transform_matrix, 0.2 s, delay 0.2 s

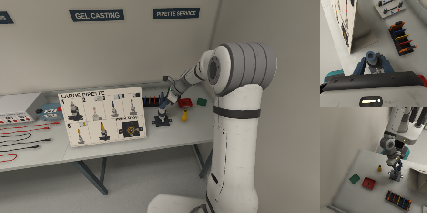R 589 208 159, 7 56 -82, 99 -11 1, 45. Camera 7 159 670, 73 8 -67, 11 -99 0
matrix: 0.083 0.994 0.070 0.589 0.819 -0.108 0.563 0.208 0.568 0.010 -0.823 0.159; gripper: 0.045

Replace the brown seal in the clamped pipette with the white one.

matrix: -0.524 0.772 -0.359 0.589 0.633 0.635 0.442 0.209 0.569 0.005 -0.822 0.158
